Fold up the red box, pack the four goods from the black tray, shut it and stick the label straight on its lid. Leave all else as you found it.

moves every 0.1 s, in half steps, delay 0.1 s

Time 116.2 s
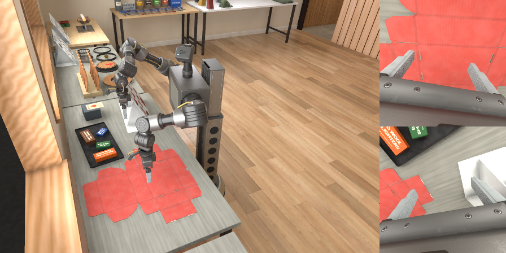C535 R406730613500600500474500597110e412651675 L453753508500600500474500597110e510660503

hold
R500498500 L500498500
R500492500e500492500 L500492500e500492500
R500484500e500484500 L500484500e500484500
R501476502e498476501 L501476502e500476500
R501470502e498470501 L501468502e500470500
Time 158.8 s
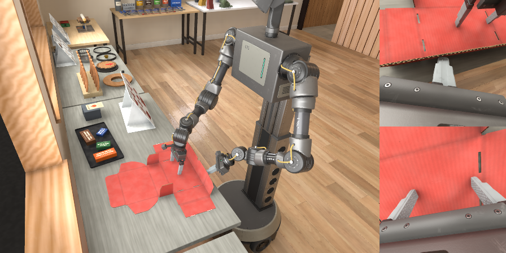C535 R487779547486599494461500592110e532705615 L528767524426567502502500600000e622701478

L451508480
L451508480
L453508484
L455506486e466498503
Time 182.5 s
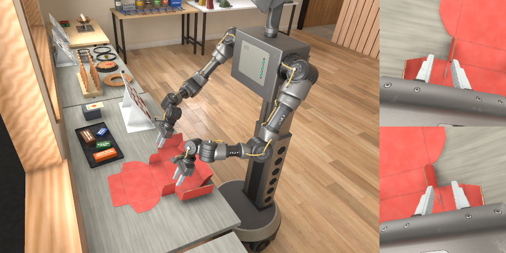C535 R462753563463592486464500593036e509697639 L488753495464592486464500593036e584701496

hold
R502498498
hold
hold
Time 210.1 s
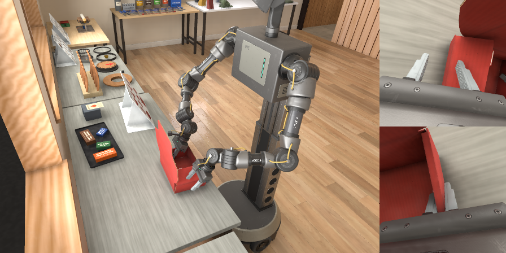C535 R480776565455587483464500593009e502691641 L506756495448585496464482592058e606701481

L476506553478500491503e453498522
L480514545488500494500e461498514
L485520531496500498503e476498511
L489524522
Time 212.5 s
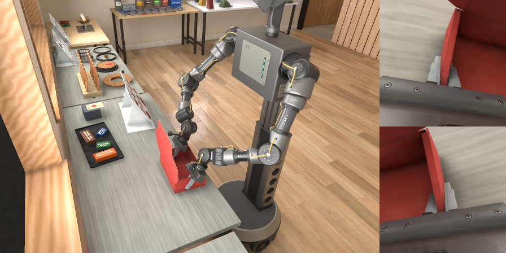C535 R480776565455588483464500593009e502691640 L502775505453586481463500593010e594701488

hold
hold
L496524498500502502497
hold
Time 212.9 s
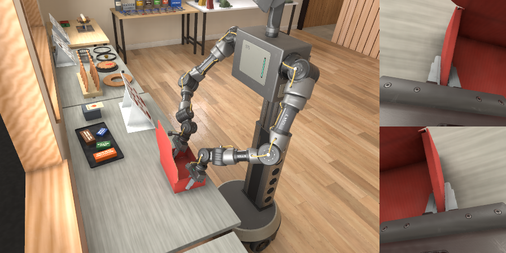C535 R480776565455587482464500593009e502691641 L502775505454587481463500593010e594701488

L496526498
R498526502 L496532498
L496538498
L496544498e492500504
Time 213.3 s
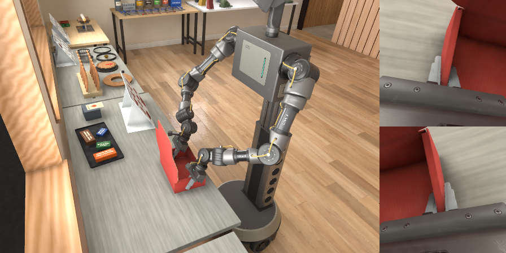C535 R480776565455587482464500593009e502691641 L502775505454587482463500593009e594701488

L496546498
L496544498
L496542498500500502500
hold
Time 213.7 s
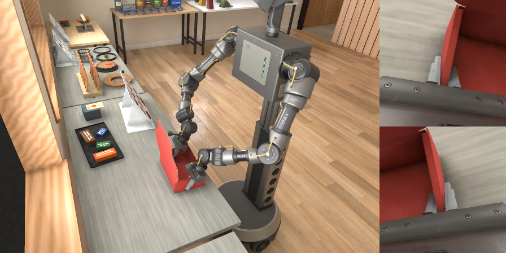C535 R480776565455587482464500593009e502691640 L502776505454587482463500593009e593701488

hold
R498486500 L496496498500500502495
R498444498500502504500e491494524 L496450500500500500500
R494404494e491492524 L492404498
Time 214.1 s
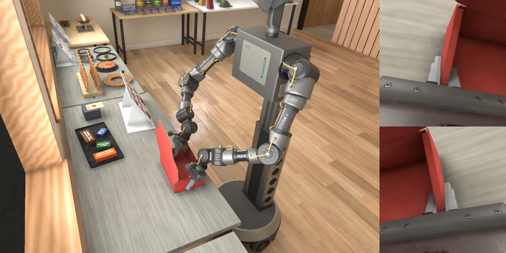C535 R480776565455587483464500593009e502692642 L503776506455587482464500593009e594701488

R502396498 L500390500
R506432500 L504426502
R502474500 L500472502
hold
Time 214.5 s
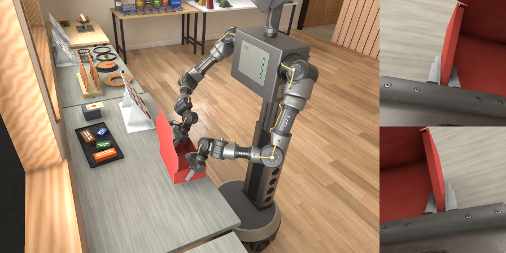C535 R480758565453586482464500593009e502692645 L502758505455587482464501593009e596702487

L494502498
hold
R502498500
hold
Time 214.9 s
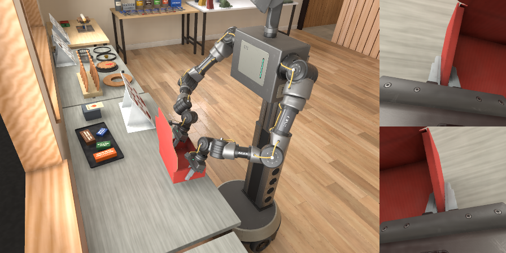C535 R479758565453587482464500593009e502692645 L502758505455587482464500593009e596702487

hold
hold
hold
B503500501
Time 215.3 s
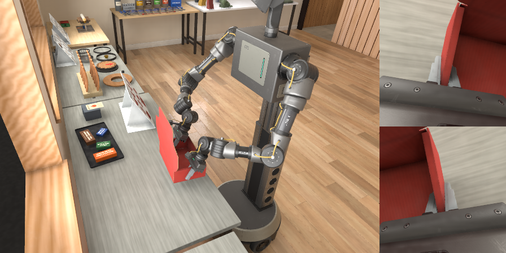C535 R480757565453586482464500593009e502692645 L502757505454587482464500593009e596702487

B512500503
B525500506
R494506496500500500500 B538500509
B548501512
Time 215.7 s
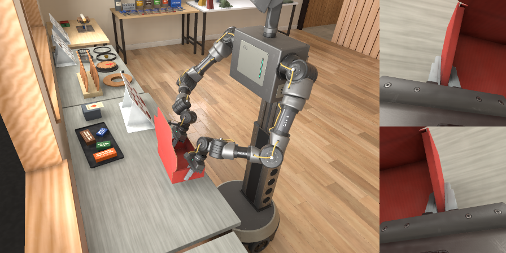C535 R478757563453586482464500593009e497692642 L500757503454587482464500593009e592702484

B556501515
B560501515
R504498500 B562501515
B561501515
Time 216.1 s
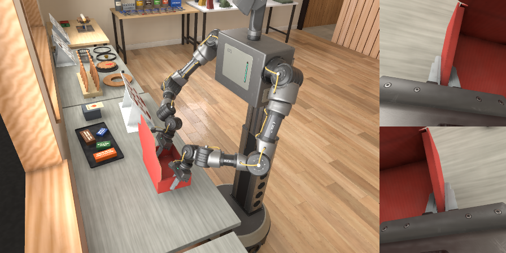C535 R456758545454586480460500591009e474692626 L481758486456587480459500591009e577701473

B555501513
B548501512
B538500509
B526500505
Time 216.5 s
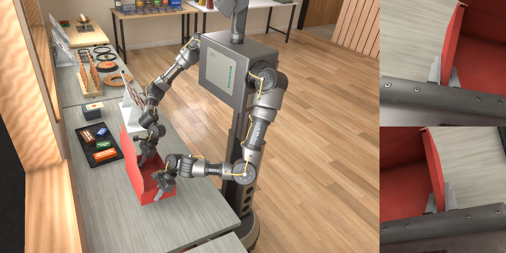C535 R438758528455586478456500590009e452692609 L466758471456587478456500590009e561701460

B513500504
hold
hold
hold
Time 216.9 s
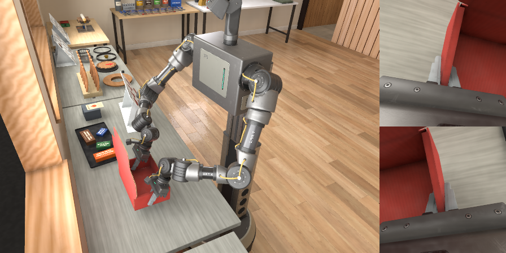C535 R431758521455586477455500589009e445692604 L459758464457587477454500589009e556702456

hold
hold
R457516502500496500500 L463516507500496500500
R418528506500492500500 L429532516500492500500
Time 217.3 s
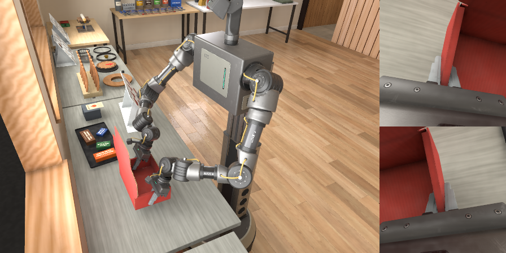C535 R431758521455586477455500589009e445692604 L460758464457587477454500589009e556701456

R394534509500490500500 L410538523500488500500
R398540507500490500500 L412542523500488500500
R420552504500492500500 L435554517
R449562501e502498476 L462564509500494500500
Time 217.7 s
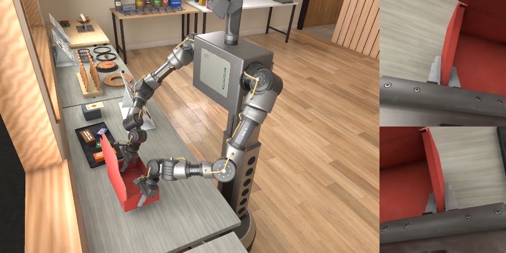C535 R415764523457587475450499586009e438684605 L446764467458587475450500586009e539699463

R478552499500498502500 L487552504
R494532497 L498532500
R500516500 L502514500498500500500
hold
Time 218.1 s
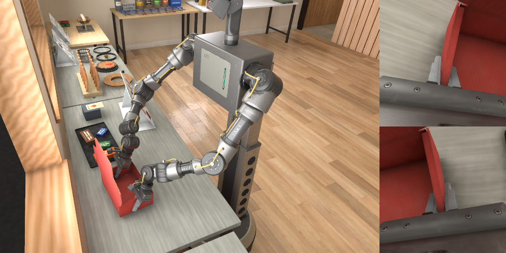C535 R405775523458587474447499585009e439685600 L439775469459588475447500585009e531697469

hold
R500510500497502504514 L500510500497500504514
R500508500497502504513 L502510498497500504513
hold
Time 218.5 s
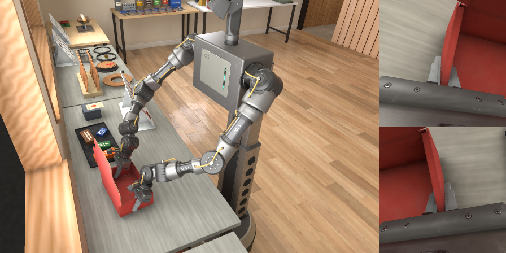C535 R405775523459587474447500585014e439685599 L439775469460588474446500584009e531697470

hold
R504502503499500504508 L504500501497500504508
R515476510 L517464511
R528444518 L532422517e550510463
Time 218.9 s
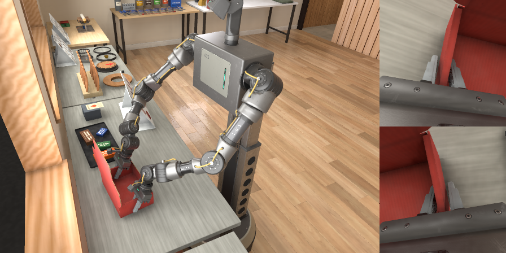C535 R405775523458587474447500585022e439685600 L439775469460588475447500585022e531697470

R531420521 L538394514497502506500
R529418522e483482544 L542392504497506508540
R509436536500500498500e483480544 L538398477494512513540
R484454550503500496500e483478546 L532402450493518519540
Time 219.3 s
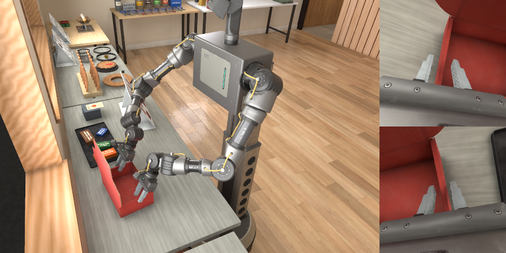C535 R411761527457586473447500585030e436682609 L446757472456586474448499586044e542700463

R466472564505502495500e483476550 L530406436493522523540
R455478570505502493500e482472552 L530404436492524525537
R453482574505502493500e484470552 L531402440492524525500
R453482574503502492500e486468551 L533400440492522525500
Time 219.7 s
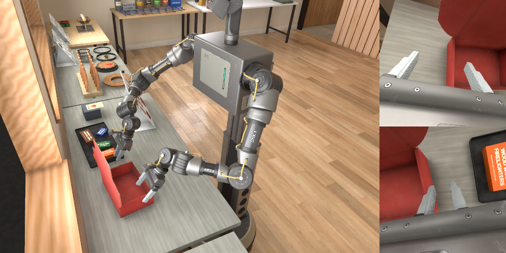C535 R406754539460588476447499585030e432677620 L452737461440577478462497592102e557698450

R451488572503500492500 L533400440492522525500
R443496568505500493540 L531402440492522525500
R438508562505500495540 L531402440492524525500
R435516555505502495540 L533402442492524525500
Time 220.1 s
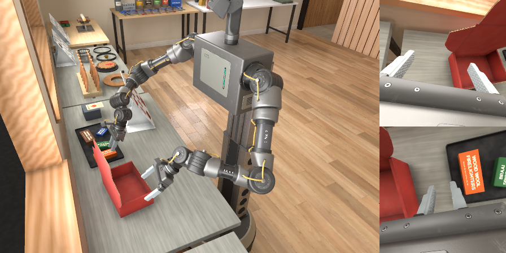C535 R395752554464591478448500585030e430671630 L459716449424563485478497597110e572690437

R431520555505502495540 L533400440492522525500
R438518549503500494500 L530408448495520523500
R461512535503500496500 L519438466496514516500
L508476487
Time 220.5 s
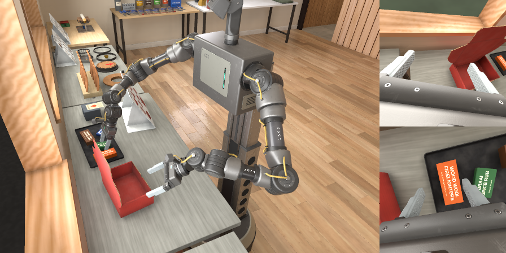C535 R381755565468593481448499586081e429669632 L466696437413549495494499600110e587678426

hold
hold
R500500500
hold
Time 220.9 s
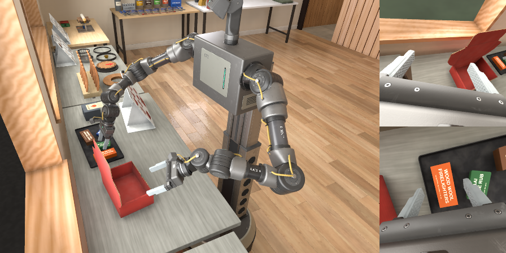C535 R380756567469593482448499586081e429668631 L467693435411546497496500600110e589676425

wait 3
L502498500
L504498501
R502498500
hold
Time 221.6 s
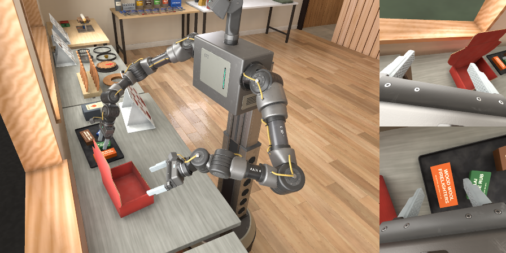C535 R380756567469593482448499586081e429668631 L467692436411546497496500600110e589676425

R500500500
hold
R500520500500500498496
R502558500501500496500
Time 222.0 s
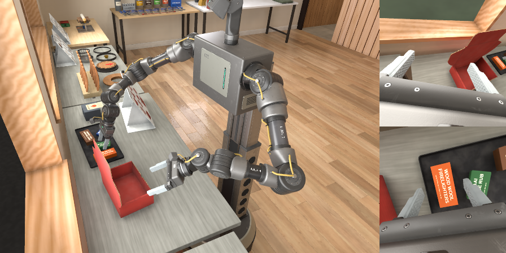C535 R380756567469593482448499586081e429668631 L467692436411546497496500600110e589676425

R504580501501500496493e511530465
R504574501
R500558500
R502552502
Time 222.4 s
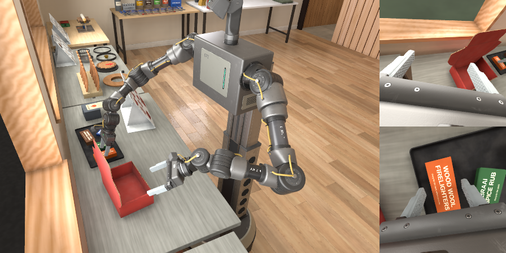C535 R380770567471594482448500586073e431674625 L467692435412547497496500600110e589676425

R502540502
R500520500
hold
hold
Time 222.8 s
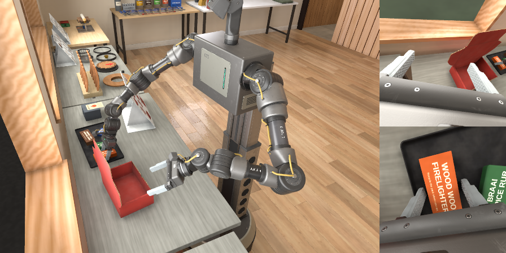C535 R380777567471594482448500586073e433678621 L467692436412546497496500600110e589676425

R500500502500500500460
R500500502500500500460
R502500500500500500460
R502498500500500500460
R500500500500500500460
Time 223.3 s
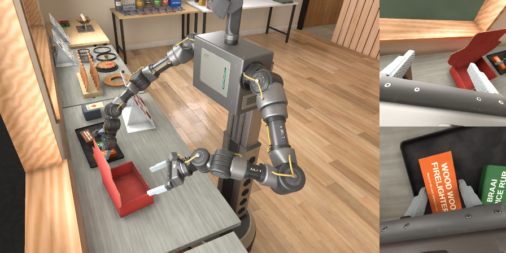C535 R380777567471594482448500586055e433678621 L467692436411546497496500600110e589676425

R498500500500500500490
R500480500500500500490
R500438500500500500490
R498422500
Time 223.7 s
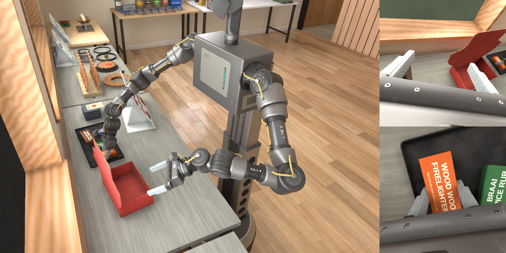C535 R380777567471594482448500586054e433677622 L467692436412546497496500600110e589676425

R500452500
hold
R500500500
hold
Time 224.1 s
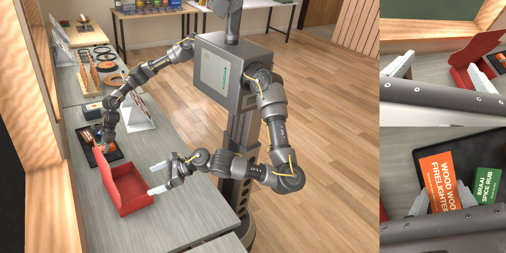C535 R380766567471594482448500586054e431673627 L467692436411546497496500600110e589676425

hold
hold
hold
hold
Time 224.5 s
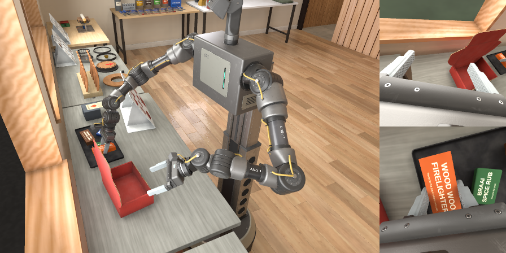C535 R380766567471594482448500586054e431673627 L467693435412546497496500600110e589676425

R509462491e488480510
R523430479
R547430458
R572456438500498498500
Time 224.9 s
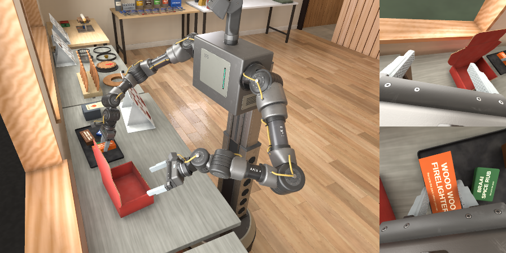C535 R381761566471594482448500586054e429670630 L467693436412547497496500600110e589676425

R578472421
R572482412
R564490406e501516425
R561496402500498500500e504514416
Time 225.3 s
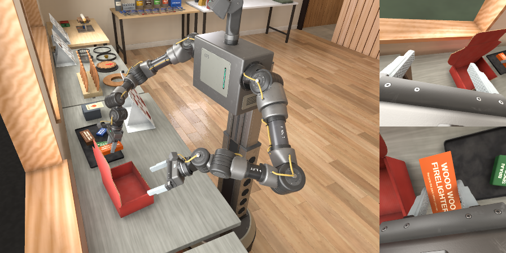C535 R397752550471594482448501585054e429672623 L467692436411546497496500600110e589676425

R559496402e509514410
R559496402e516516407
R559498402e520514406
R559498400e525510403
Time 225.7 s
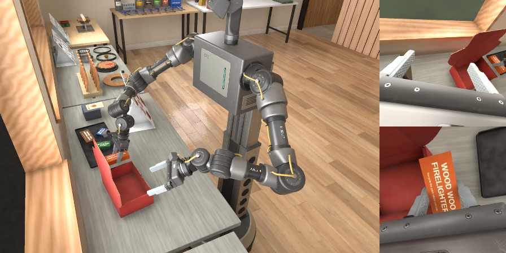C535 R409751530472594482447501585054e431675604 L467692436412546497496500600110e589676425

R559498402500498500500e528506403
R559498402e534504404
R557502401e541500403
R553512405e546498406
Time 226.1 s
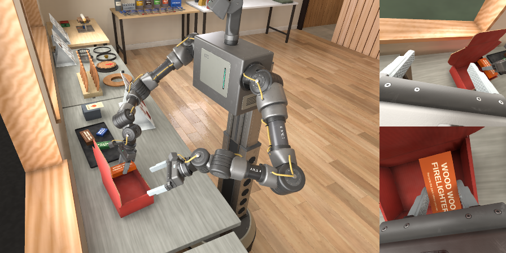C535 R422751509472594482446500584054e437676584 L467693435412546497496500600110e589676425

R543536413e551502415
R531562428e556508425
R516588460e554516447 Le503494496
R506602485
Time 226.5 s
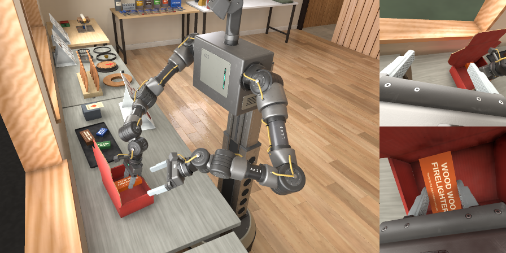C535 R430758491472594482446500584054e447677565 L467693435412546497496500600110e589676425

R498586502
R499560504498500502515
R497530504
R500512502
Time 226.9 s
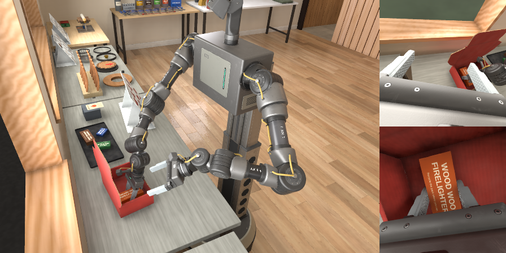C535 R431776489472594482446500584054e458680558 L467692436412546497496500600110e589675425

hold
hold
hold
hold
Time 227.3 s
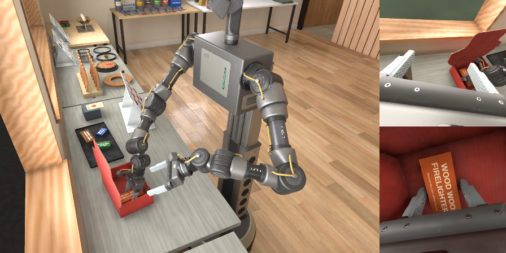C535 R431777489471594481446500584069e459681558 L467692435411546497496500600110e589675425

hold
R506456503
R511410506
R509386509e440476538
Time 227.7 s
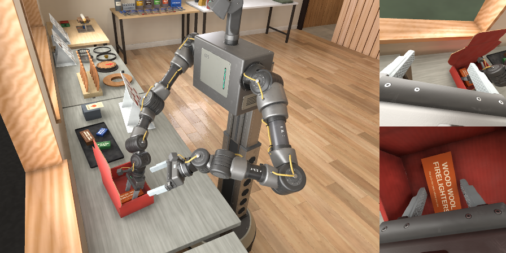C535 R432771489471594481446500584069e456681560 L467693435411546497496500600110e589675425

R506392517
R484424542502502500500
R461464569502506498500
R444488589502510498500
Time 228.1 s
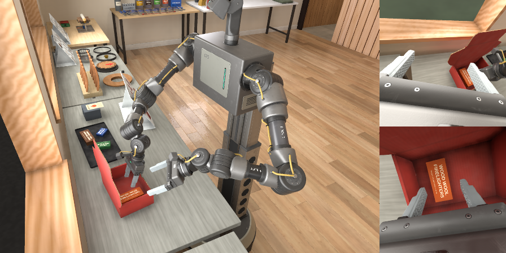C535 R432754493471594481446500584069e445677569 L467692436411546497496500600110e589675425

R439496598500510500500e459500585
R439498600500510500500
R441498598500510500500
R441496598500510500500
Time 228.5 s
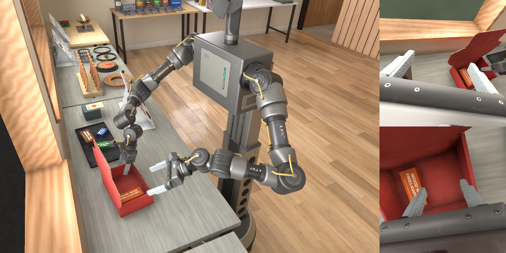C535 R419752515470594484453501588069e437678586 L467692436412546497496500600110e589675425

R441496596500510500500
R441498596502510498500
R439498596502508498500e480482582
R439496596500508500500e482478582
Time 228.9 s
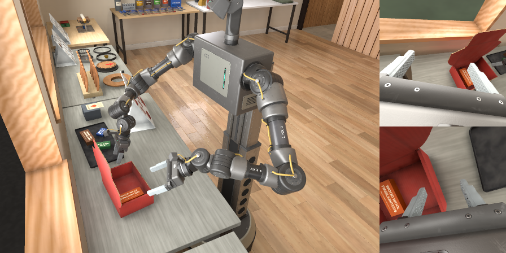C535 R407751535469594486460500591069e432677605 L467692436411546497496500600110e589675425

R439498598500510500511e486478583
R443502597500510500500e493482578
R441506596500510500500e497482572
R440510594500510500500e500482567
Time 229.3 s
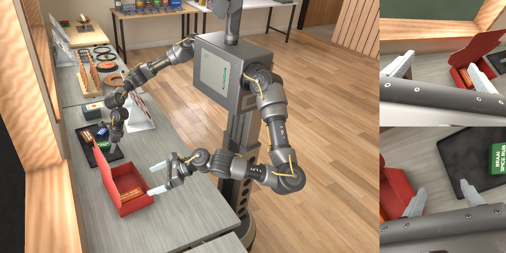C535 R396751553469594488465500594070e429673622 L467692436411546497496500600110e589675425

R440512594500510500500
R439514596500510500500
R440514594500510502500
R439514596500510502500
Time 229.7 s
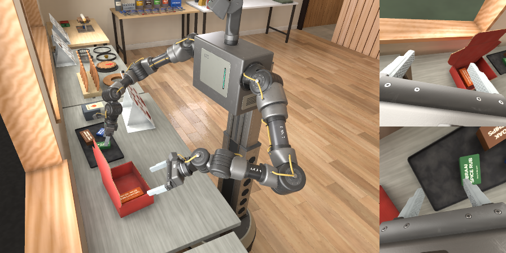C535 R383753573468594490472500596080e430669634 L467692436412546497496500600110e589675425

R444512589500508500500
R464506555
R487502520
hold
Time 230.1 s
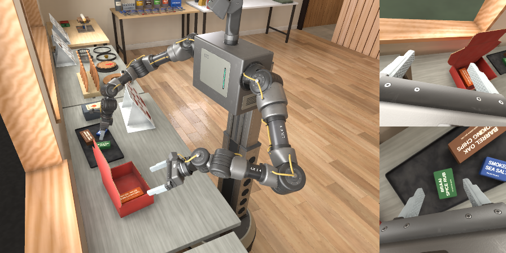C535 R372756590467594492477501597080e431667641 L467692436412546497496500600110e589675425

hold
hold
hold
R502542502500502500496
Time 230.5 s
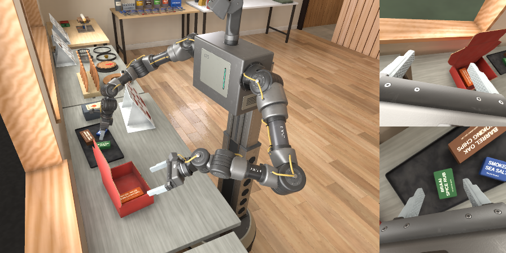C535 R372756590467594492477500597080e431667641 L467692435411546497496500600110e589675425

R502580502500502502492e510532471
R504584501
R500562498
R500552500
